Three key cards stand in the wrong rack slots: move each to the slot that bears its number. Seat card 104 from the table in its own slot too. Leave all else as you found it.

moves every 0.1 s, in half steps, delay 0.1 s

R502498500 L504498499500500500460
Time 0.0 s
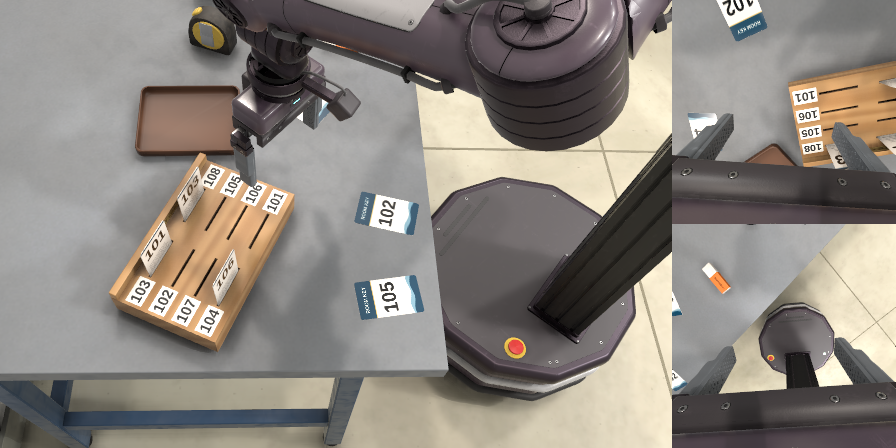C560 R553653462500600500563500578110e639629468 L494676374500600500437500422110e541579325

L499498496500504500460
L492498489498512500460
R504500501 L480496481496520501500
L473496474496530499500
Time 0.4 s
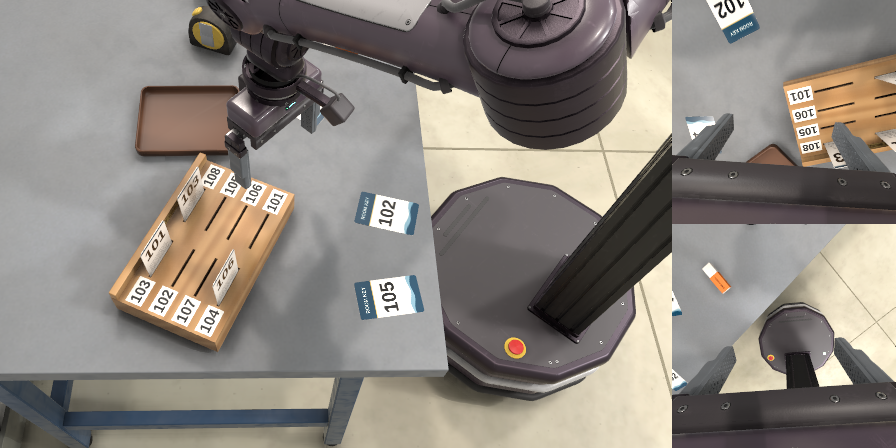C560 R553653462500600500563500578110e639629468 L492676373500600499432499427109e541579325

L468496469496536499460
L466498467494536499460
L466498467494536499460
L466496469496538499461
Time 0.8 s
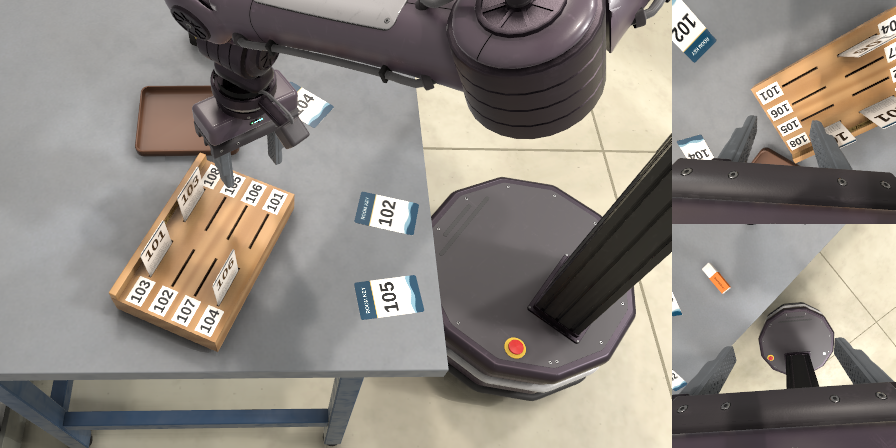C560 R553653462500600500563500578110e639629469 L484676366501600495415498447051e539579327

L466496467496538501500
L468498467494536501500
L468496467494536499500
L466496469494538499500
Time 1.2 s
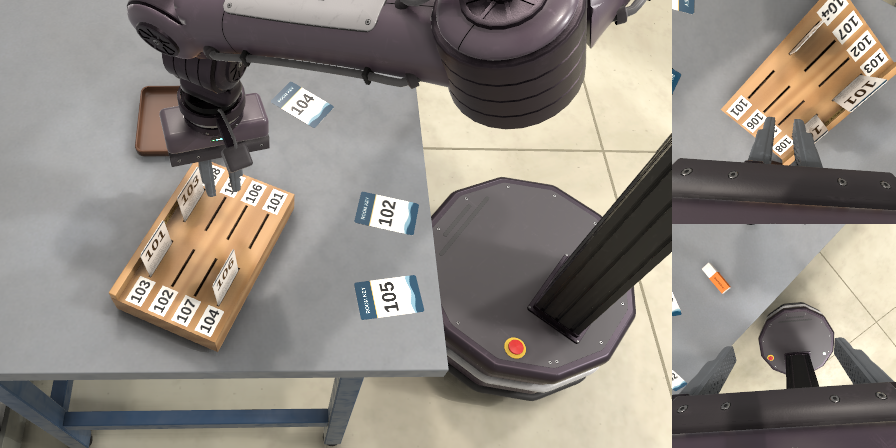C560 R554653462500600500563500578110e639629469 L476676359500600491403497474020e536580330

L466498469494538499500
L466498467494536499500
L466496467494536501500
L468496469496538501500
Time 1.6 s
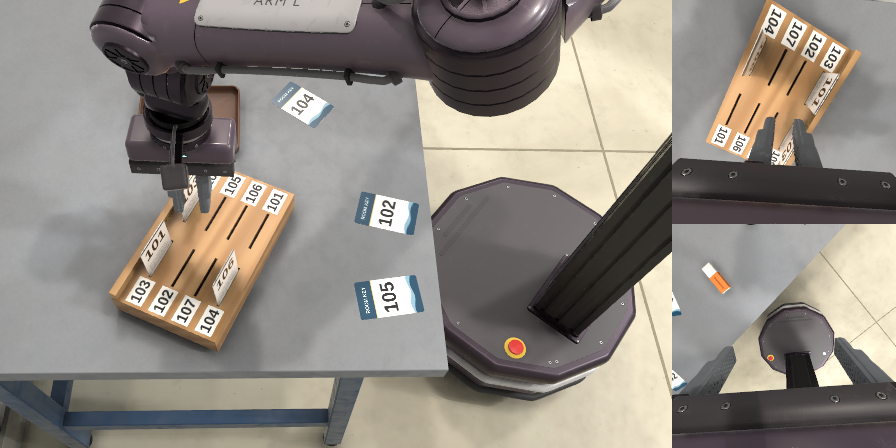C560 R553653462500600500563500578110e639629469 L467675352498599488400498503020e533581334

L468496469496536499500
L466496469494536499500
L471496473494532501500
L482496481496522501500
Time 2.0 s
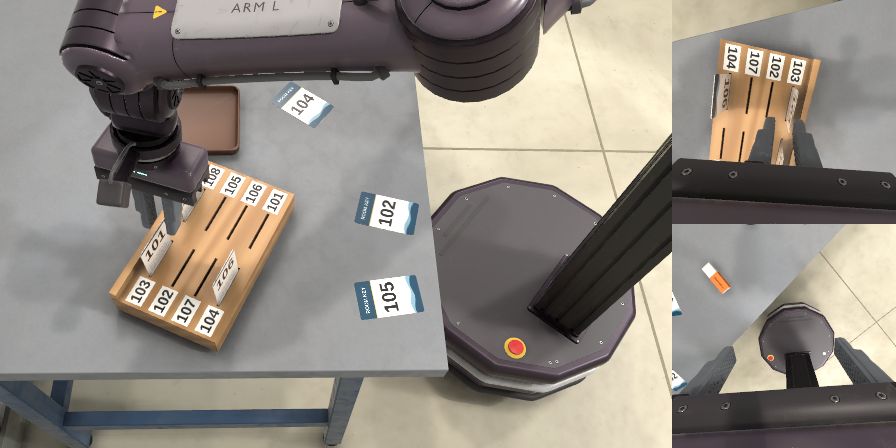C560 R553653462500600500563500578110e639629469 L459675345495599485405500531020e530582337

L492496489498512500500
hold
hold
hold
hold
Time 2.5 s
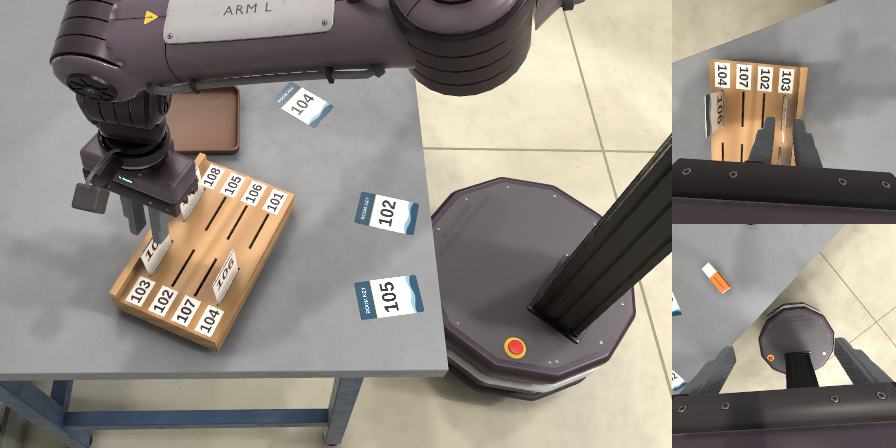C560 R554653462500600500563500578110e639629469 L457675343494599484408500538020e529582338

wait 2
L506496501
hold
L506496501
hold
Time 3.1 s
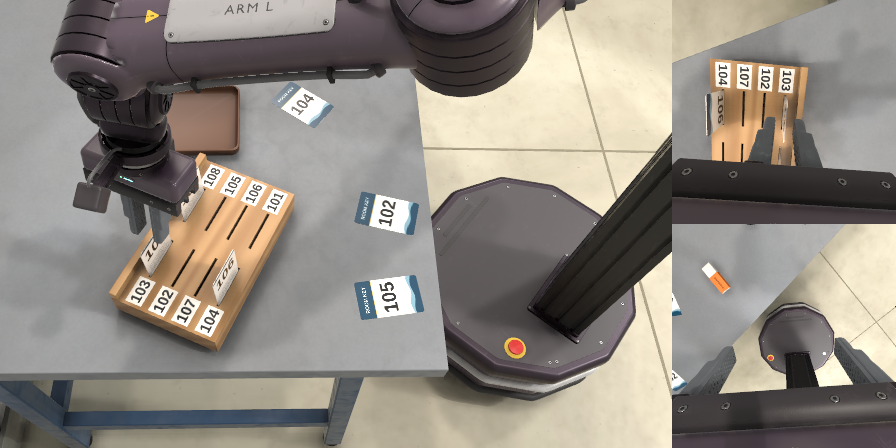C560 R553653462500600500563500578110e639629469 L457675343494599484407500538020e530581338

hold
L504516499500502500500
L504534499
L504540501
L504534501
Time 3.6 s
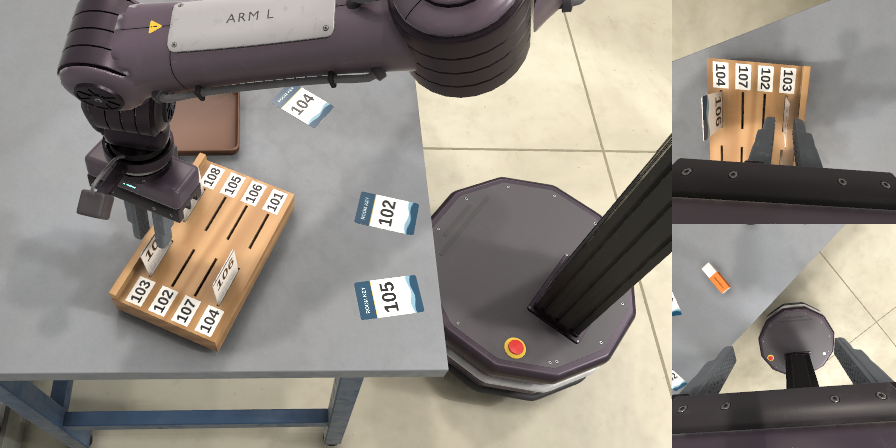C560 R554653462500600500563500578110e639629469 L457679343494599484408500539020e529583340

L504520499
hold
hold
L504496499500500502481
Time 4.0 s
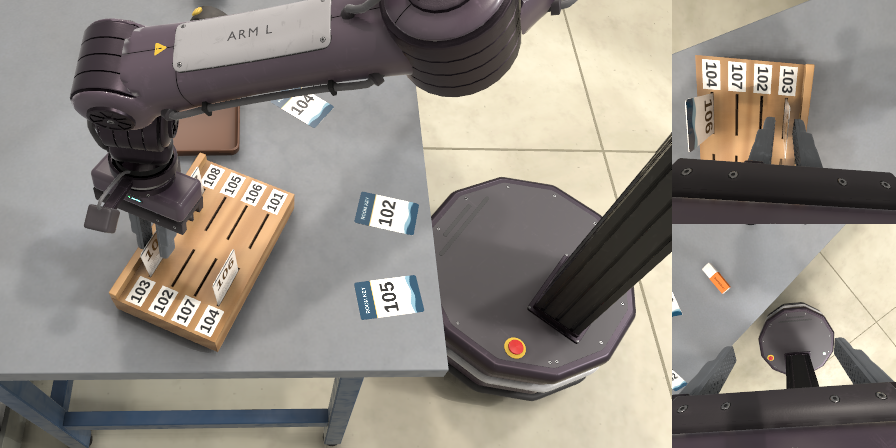C560 R553653462500600500563500578110e639629469 L457684343494599484408500539020e529586342

hold
hold
hold
L504496501
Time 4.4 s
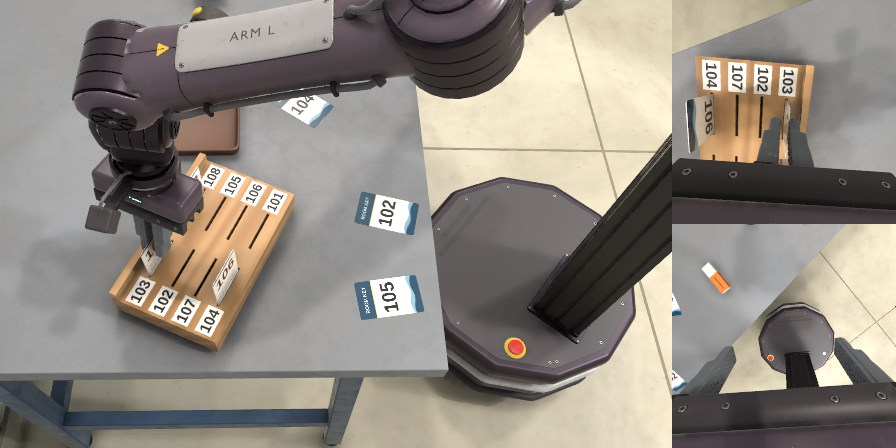C560 R554653462500600500563500578110e639629469 L457684343493599484408500539001e529586341

hold
hold
hold
L506480501
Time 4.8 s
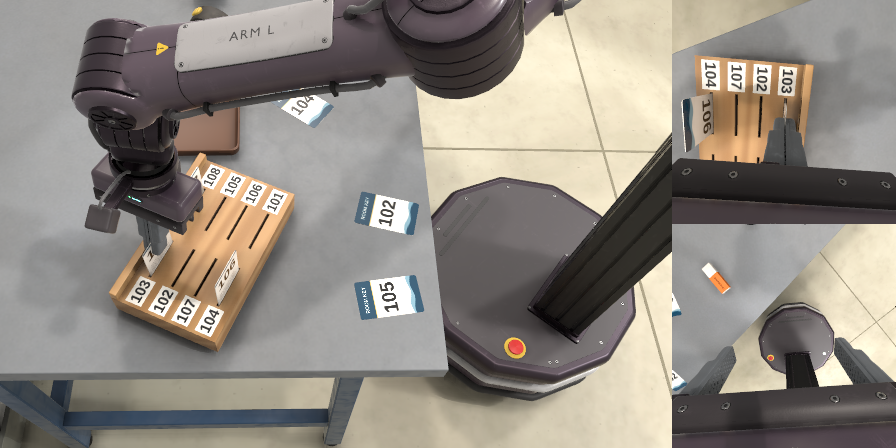C560 R553653462500600500563500578110e639629469 L457684343493599484408499539000e529586341

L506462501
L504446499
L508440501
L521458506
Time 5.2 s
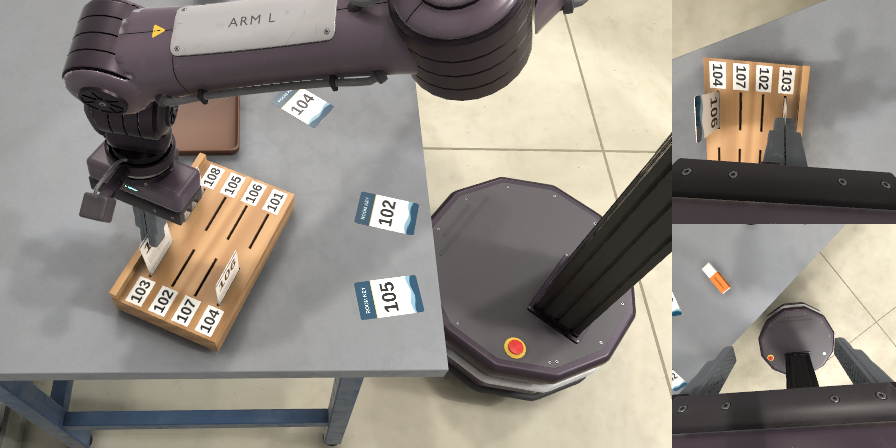C560 R553653462500600500563500578110e639629469 L457677343493599484408499539000e530582338

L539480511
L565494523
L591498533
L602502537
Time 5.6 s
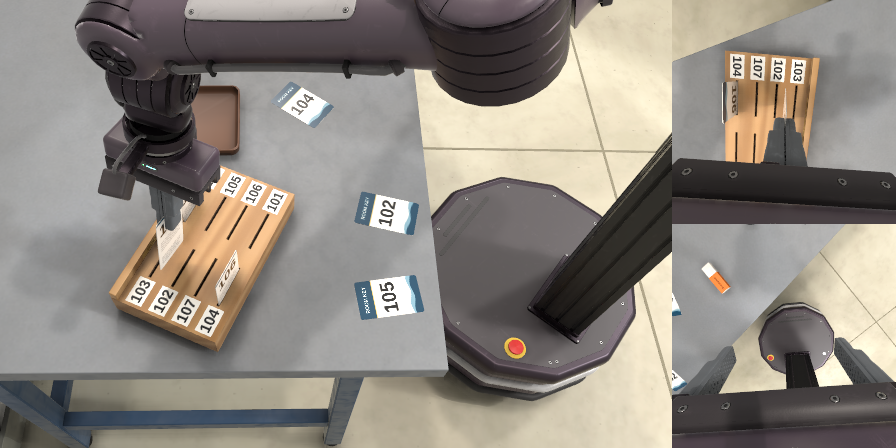C560 R553653462500600500563500578110e639629468 L465672346493598484408500539000e533575330

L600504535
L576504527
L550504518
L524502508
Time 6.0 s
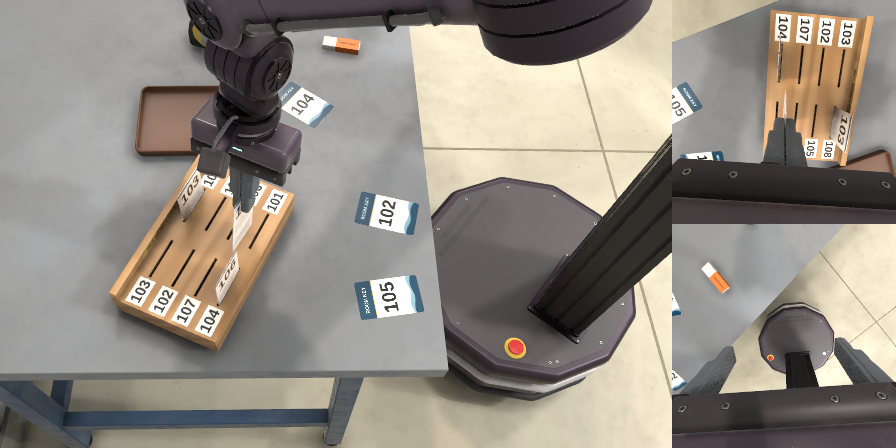C560 R554653462500600500563500578110e639629468 L485673353493598484408500539000e535559326

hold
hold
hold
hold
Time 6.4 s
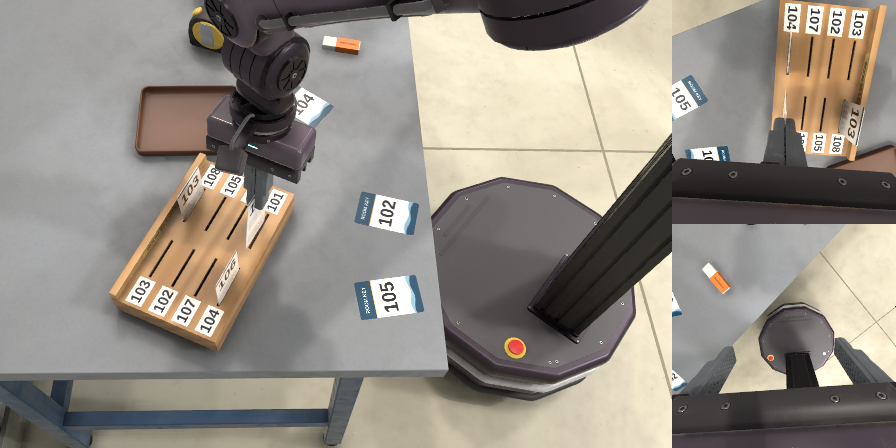C560 R553653462500600500563500578110e639629468 L488674354493599484408500539000e535557326

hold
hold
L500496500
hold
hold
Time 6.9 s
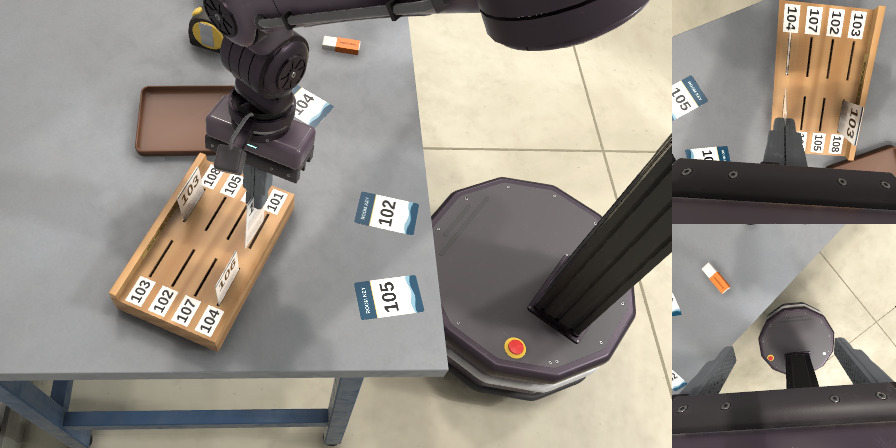C560 R553653462500600500563500578110e639629469 L487673354493599484408500539000e535558326

hold
L504498501510500496500
L504498501519500491500
L504498501523500490500
L505498503523500492500
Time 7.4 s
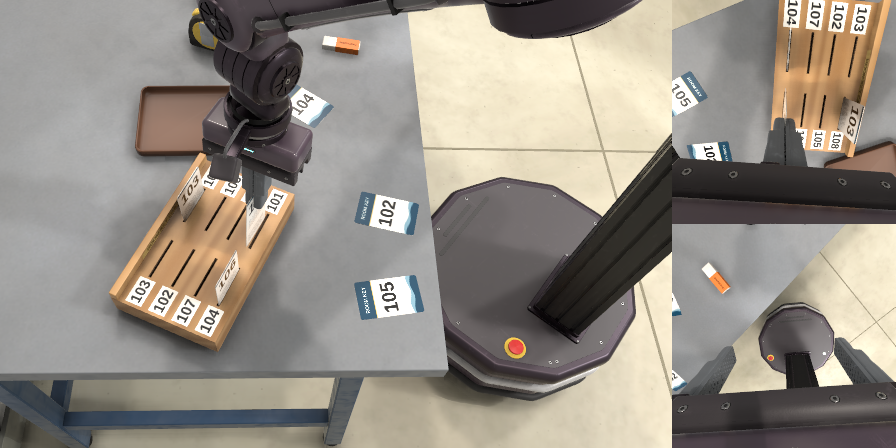C560 R554653462500600500563500578110e639629468 L488673354497600491408500539000e535555326

L502496502515500495500
hold
hold
hold
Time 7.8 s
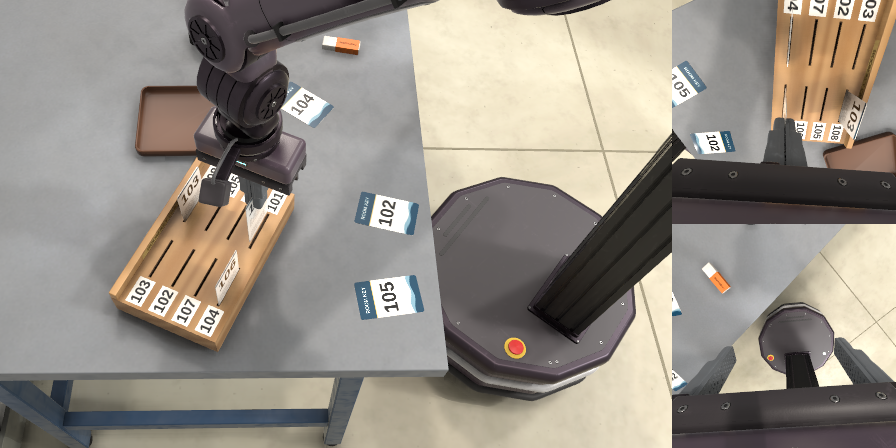C560 R553653462500600500563500578110e639629468 L488673354501600503408500539000e535552326

hold
L504498499
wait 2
L504500499
L504504501
L504508501
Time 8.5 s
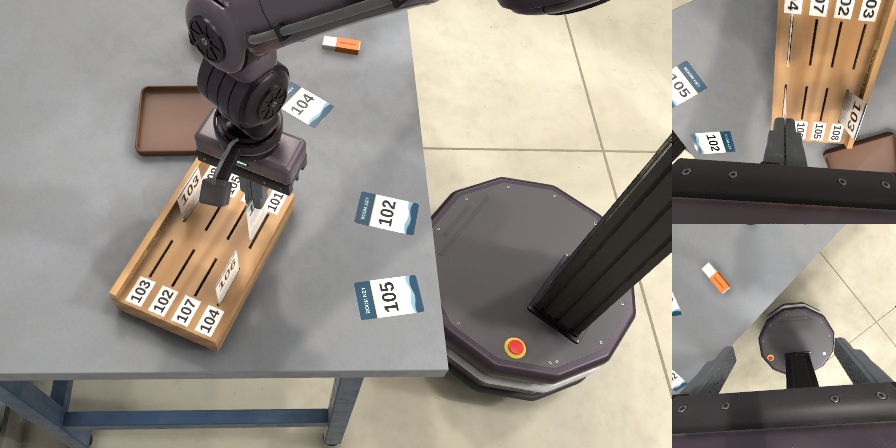C560 R553653462500600500563500578110e639629468 L488674354501600502408500539000e535552326

L504508499
L504508499
L504508499
L504508499
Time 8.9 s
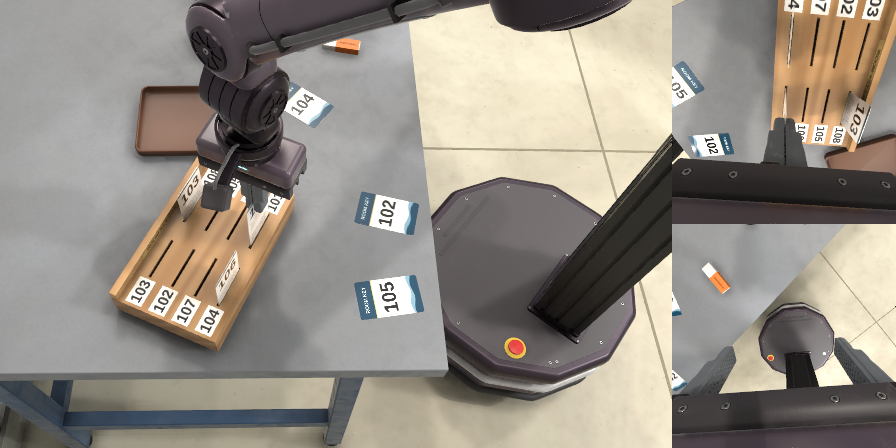C560 R553653462500600500563500578110e639629468 L488676354501600503408500539000e535555326

L502508500
L504510499
L504510501
L504508499
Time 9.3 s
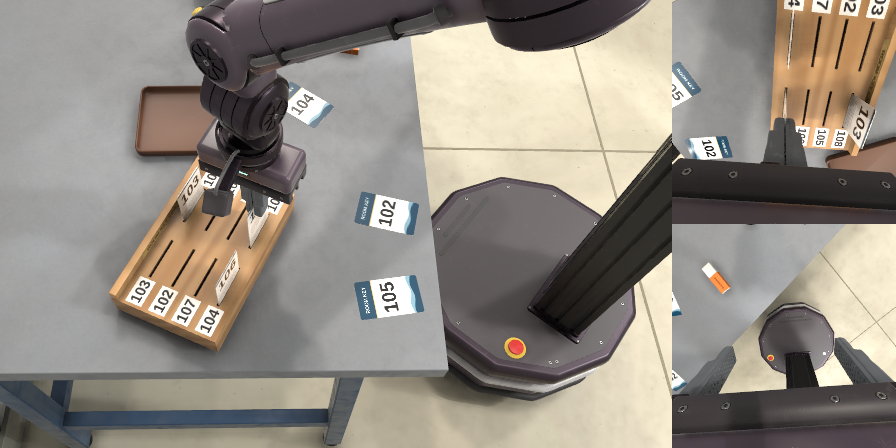C560 R553653462500600500563500578110e639629468 L488679354501600503408500539000e535558325

L504508499
L504508499
L504508499
L504508501
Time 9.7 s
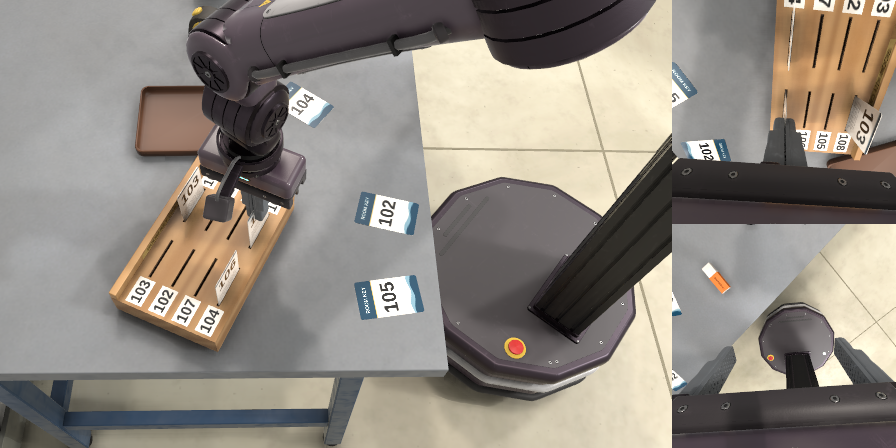C560 R553653462500600500563500578110e639629468 L488681354501600503408500539000e536561325

L504508501
L504508499
L504508499
L504508499
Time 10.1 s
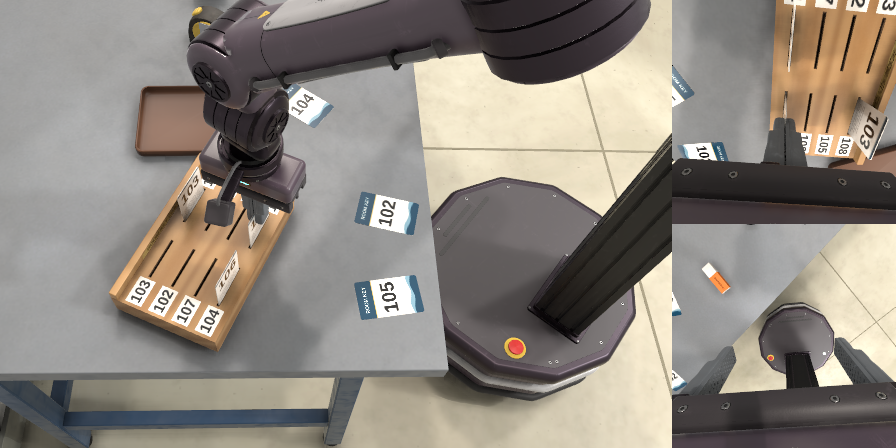C560 R553653462500600500563500578110e639629468 L488684354501600503408500539000e536564325

L504506499
L504506499
hold
hold
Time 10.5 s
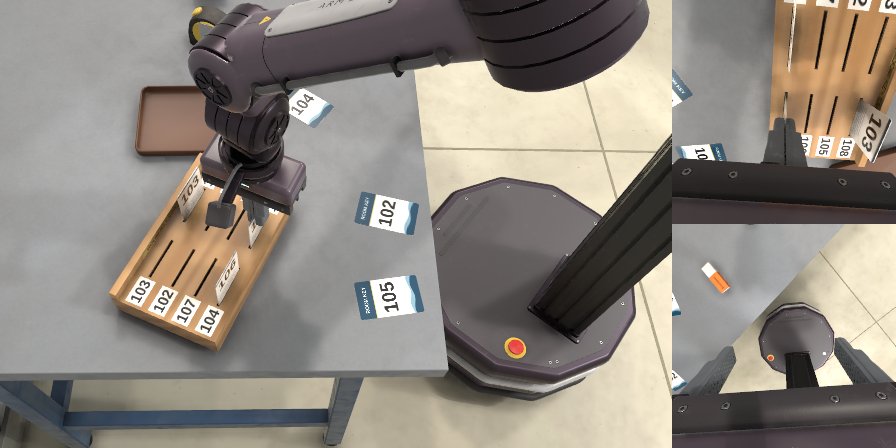C560 R554653462500600500563500578110e639629469 L488684354501600502408500539000e536566325

L504502499
L504498499500500500520
R502498500
hold
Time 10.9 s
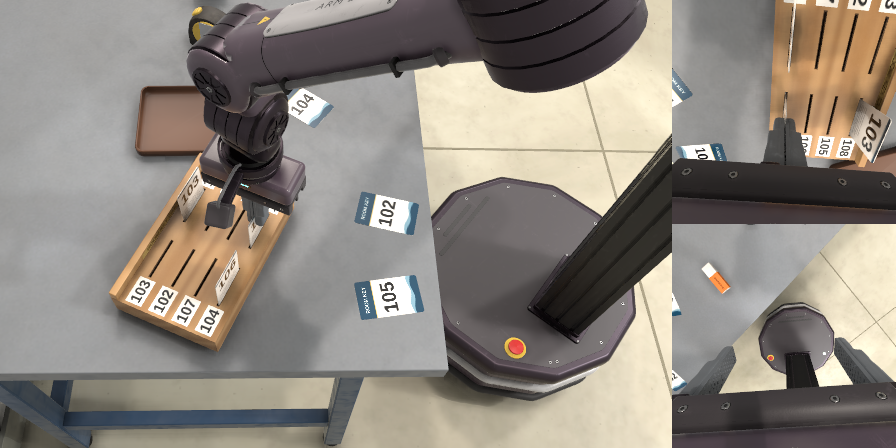C560 R553653462500600500563500578110e639629468 L488684354501600503408500539000e536565325

hold
hold
hold
hold
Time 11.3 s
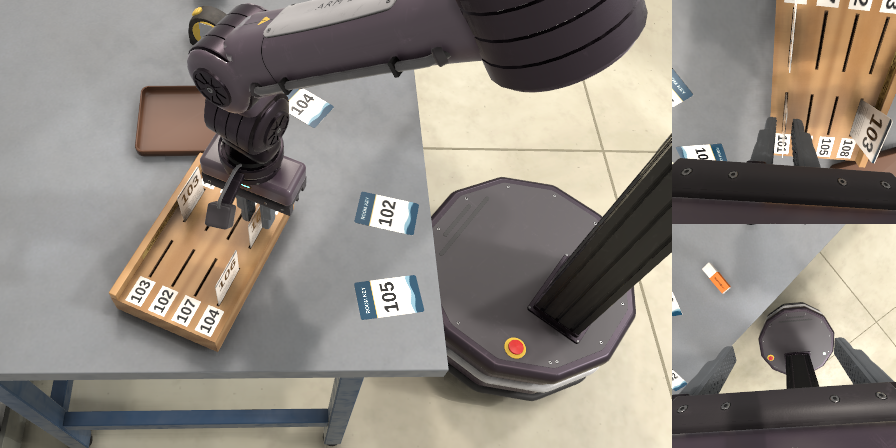C560 R553653462500600500563500578110e639629468 L488685354501600502408500539020e536565325

hold
L504482499
L504466499
L502458498
